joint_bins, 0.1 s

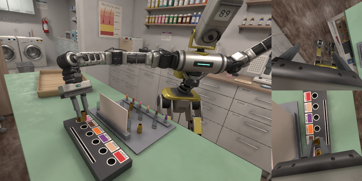R joints 73 84 -69 56 -70 86 -75, 403 -609 97, 30 30 -91, 72 -70 0, 21. L joints -17 136 46 110 138 -92 46, 337 222 305, 0 0 -100, 0 -100 0, 110. Torso joints 326. Base. Camera 884 -457 398, -92 9 -37, 6 99 9

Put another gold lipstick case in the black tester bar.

123 129 126 130 132 122 126 0 128 128 128 128 128 128 128 255 128 128 128 128
